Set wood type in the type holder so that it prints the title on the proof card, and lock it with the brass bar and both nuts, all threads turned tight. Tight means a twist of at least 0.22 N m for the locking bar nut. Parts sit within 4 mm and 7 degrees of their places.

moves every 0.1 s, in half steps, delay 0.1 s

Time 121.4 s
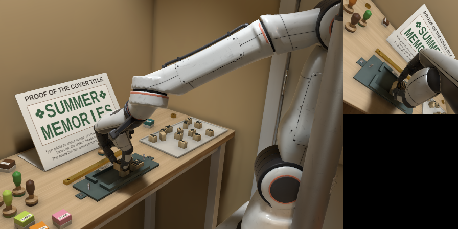C522 R468625472511597522421495561010t521545676i522588677m510564589r485560579l469560572e583519431

R502500501
hold
hold
hold
hold
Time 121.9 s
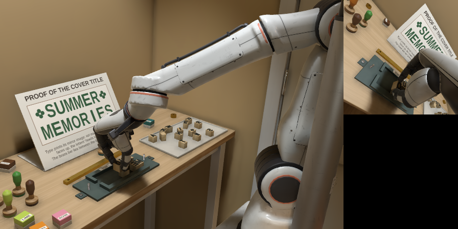C522 R468625472511597522421496561010t521545676i522588677m510564589r485560579l469560572e583519431

R501500503
R502500504
hold
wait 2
R500502500502502501500
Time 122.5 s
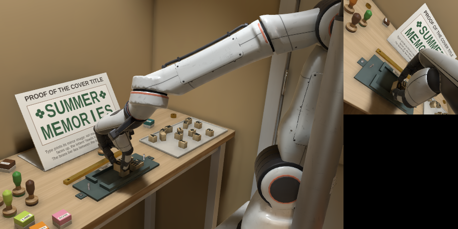C522 R468625472511597522421496561010t521545676i522588677m510564589r485560579l469560572e583519431

R501506498
R501514498503502499500
R503518499
R502518501
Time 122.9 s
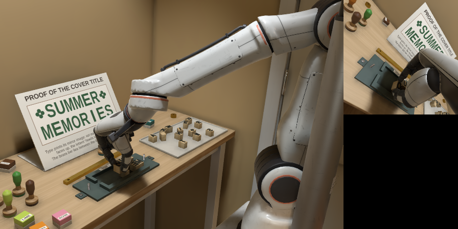C522 R468627472511597523421495562010t521545676i522588677m510564589r485560579l469560572e581518431

R502516501
R502512501
R504504505t502508498
R508500509
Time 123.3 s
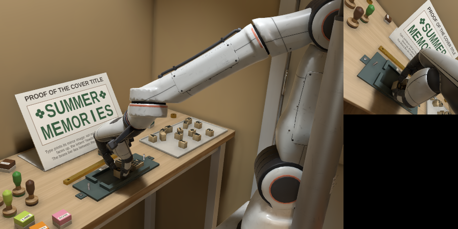C522 R468631472512597523421495562010t521545676i522588677m510564589r485560579l469560572e579518431

R513500514
R517502519
R519502523
R517500519
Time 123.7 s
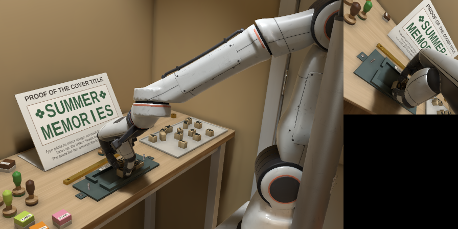C522 R471631476512597523421495562010t522545676i522588677m510564589r485560579l469560572e582519430

R512500511
R506502506
Rt500505499i501494499
Rt500502500i500498500
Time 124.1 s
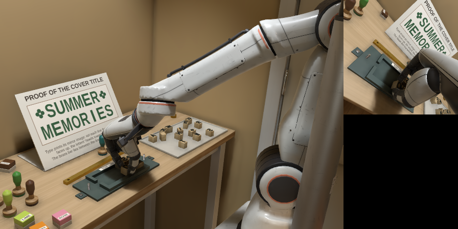C522 R473631478511597523421495562009t523546676i522588678m510564589r485560579l469560572e583519430

Rt500499500i500501500
Rt500498500
Rt500497500i500501499
hold
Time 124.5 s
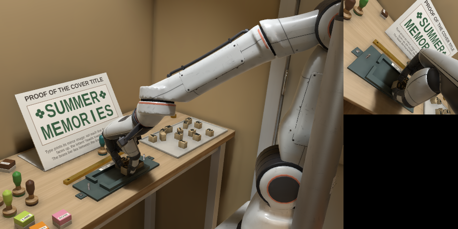C522 R473631478512597523421495562011t522545676i522590678m510564589r485560579l469560572e583519430

hold
Rt500497500
hold
Rr501500500l499500500
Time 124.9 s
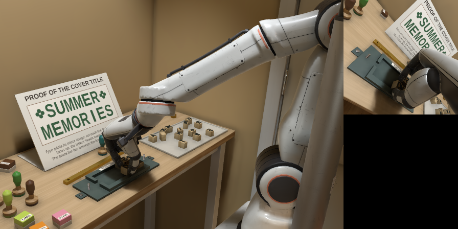C522 R473631478512597523421495562012t522544675i522591677m510564589r485560579l469560572e583519430

Rt500497501
R502498501m500500503r501499502l500499502
R502488501t500500501
R502476501i500501500r499499502
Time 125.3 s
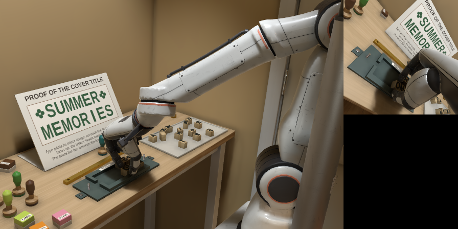C522 R473632478512597523421495562015t522541676i522591677m510564590r486560580l468560572e583519430

R502466501t499500500m500500503r499497504l501500502
R501464505t499496500i499504501m500497507r499498509l502497505
R507476520499498502500t499491500i499509501m499499506r500499508l501498504
R512490539496496502500t500491500r500500506l501498507
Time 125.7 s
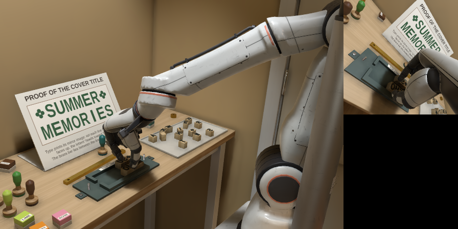C522 R473625478511597523422494562016t522541676i522593678m510563595r486557585l469558576e587519429

R522498566494496503500m499500503r500500503l501499506
R530500584493494505500m500500503r500500503l501499505
R530498584494494506500m500500503
R528496580497494505500m500500503r500500502
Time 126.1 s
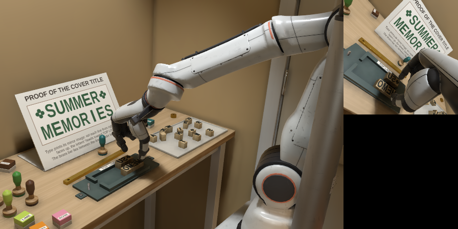C522 R477625491509598519419496559028t521532676i521601678m509562600r486557592l470555584e587520424

R526498572497494505500m500500503
R525498569497496505500m500500503
R524498567498496503500m500500503
R525498569496496502500
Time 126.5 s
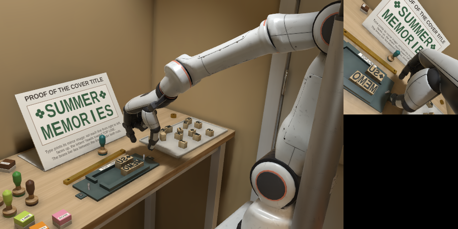C522 R482624506504599514417495555029t521532676i521601678m509562604r486557594l470555584e582519422

R524498567496496502500
R526498572496494502500
R528500580495494504500
R532500590494494506500
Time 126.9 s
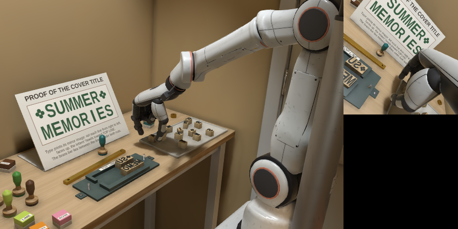C522 R488624523501600510414496552029t522532676i521601678m509561605r486557594l470555584e571518429

R533500595494492503500
R533500599494492503500
R529508586495494504500
R523514561496496502500
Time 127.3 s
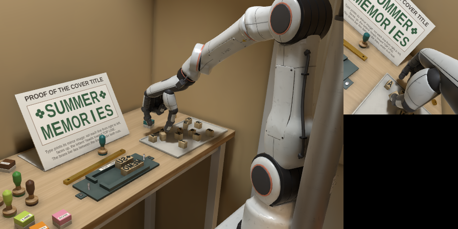C522 R495625544497600503412496547029t521532676i521601678m509561605r486557594l470555584e564519446

R514516536
R507512516
R502504504502500501500
R501500498
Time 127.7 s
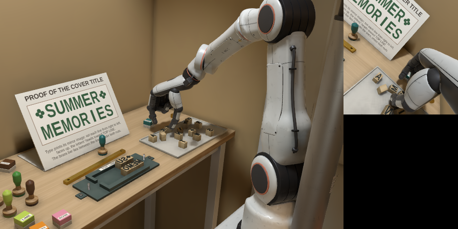C522 R498628551496600501411496545029t522532676i521601678m509561605r486557594l470555584e563520452

hold
hold
hold
hold
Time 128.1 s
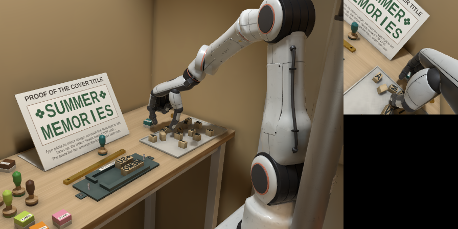C522 R497628551496600502411496545029t522532676i521601678m509561605r486557594l470555584e563520451

hold
R499498497
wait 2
R503502499500502500500t500501500i500498500
R503506499t500506500i500492500
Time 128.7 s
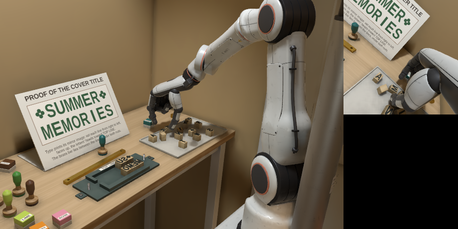C522 R497628551496600502411496546029t522532676i521601678m509561605r486557594l470555584e563520451

R503510499500502500500t500512500i500488500
R503514499t500503500i500496499m500500499r500500499
R503518499i500497499m500501500r500501500
R503520499t500502500i500498500r500500501
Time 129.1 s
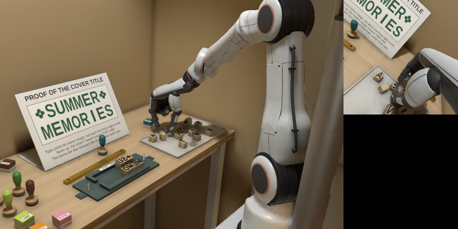C522 R498631551496600502412496547017t522539677i522593678m509562605r486557593l470555584e562520452

R501516498t500504500m500500501r500500501
R501510498i500497500
Ri500497500r500500499
Rt500505499i500494499m500500498r500500498l500500499
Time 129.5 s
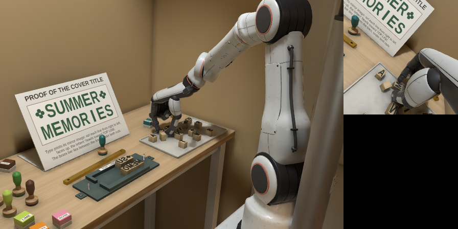C522 R498634551496600502412496547013t522542676i522590678m509562606r486557594l470555584e562521454

Rt500504500i500497500m499500500r500500499l500500501
Ri500495500l500500501
Rt499502501m500500501r500500501
Rt499503500i500495500
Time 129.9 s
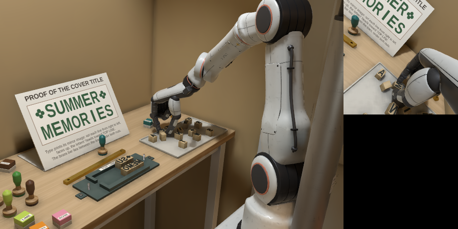C522 R498634551496600502412496547006t522546677i522584678m508562606r486557593l469555585e562520454

Rt500504500i501495500
Rt500502499i500498499
R501500498t501505499i501495498m500500498r500500498l501500498
Rt501509498i501492497m500499495r500500496l501501496
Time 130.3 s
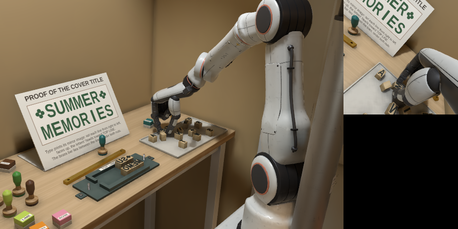C522 R498634550496600502412496547005t521547677i522583678m509562605r486557593l470555585e562520454

Rt501511497i501491497r500500496
Ri501490497m500500495r500500496l501501496
Rm500500495r500500496l501501496
Ri502490497r500500496
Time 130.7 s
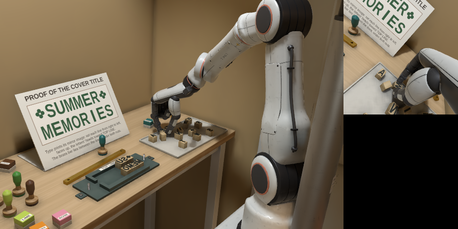C522 R498634550496600502412496547003t521548676i522582678m509562599r486557588l470557579e562520454

Rm500500496r500501496l500501497
R500496500m500500496r500501496l500501497
R500486500
R501472498m500500496r499501496l500501497
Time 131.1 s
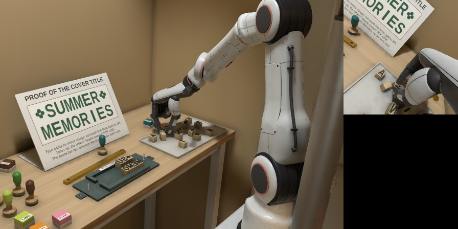C522 R498634551496600502412496547003t521548676i523582678m509562595r486558584l470558576e562520454

R500458496
R498452492500504500500m500501496r499502498l500501498
R490466478500516500500
R481484461498526499500m500502498r500502499l500501499
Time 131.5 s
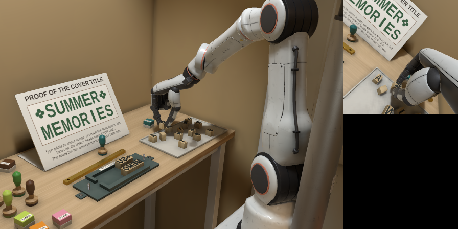C522 R497625549496600502414495552003t521548676i523582678m509563590r486559580l469559573e564519447

R477494452498530499500
R478498453500530500500
R481500457500528500500
R481498461500526500500
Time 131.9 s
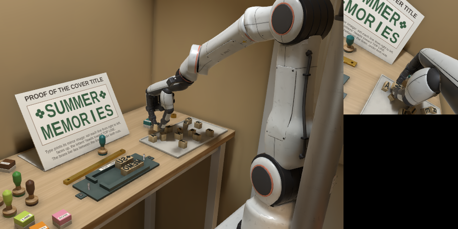C522 R492624539497600502428496569004t521548676i523582678m509564589r486560580l469560573e567518436

R481498464500524500500
R482498467500522500500
R484498468500520500500
R485500466498522499500
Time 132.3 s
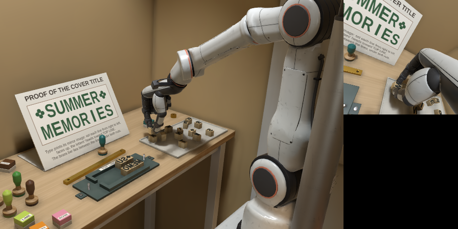C522 R488624532497600504441496581004t521548676i523582678m509564589r486560580l469560573e570518431

R485500466498522499500
R481500464498524499500
R479500460498528499500
R476500457500530500500t502510498i501490497r500501499
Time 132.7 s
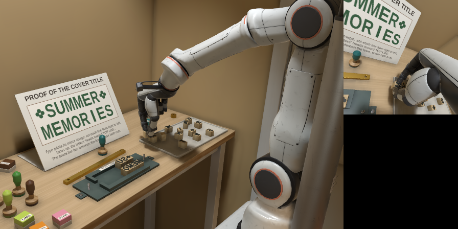C522 R484624524498600503458496591004t521548676i523582678m509564589r486560580l469560573e572518430

R473500446500536500500
R467500433498546499500
R460500422499554497500
R453502413498560496500
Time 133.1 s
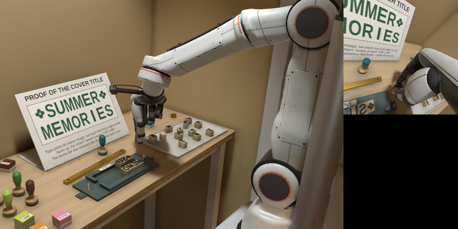C522 R477624510499600505490495599004t522548677i523583678m509564589r486561579l469560572e570518432

R451502405497566498500
R449504400495568497500
R451504401495566497500
R457506413495558497500
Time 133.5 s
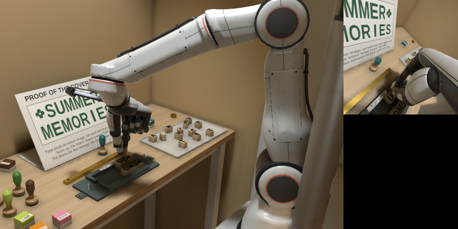C522 R465623489501600506540494591004t522548677i523583678m509564589r486561579l469560572e550520436

R469508434494544499500
R482510460492528498500
R493510480494514499500
R499508493
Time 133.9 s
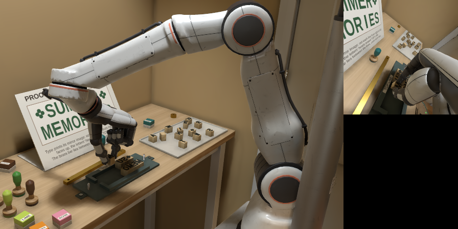C522 R460625479503600505560494580004t522548677i523583678m509564589r486561579l469560572e538523436

hold
hold
hold
hold
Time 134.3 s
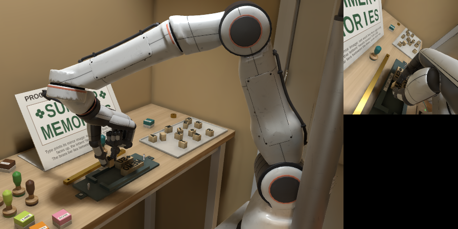C522 R460626479503600504560495580004t522548677i523583678m509564589r486561579l469560572e538524436

hold
hold
R503498502
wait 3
R503502499498502499500
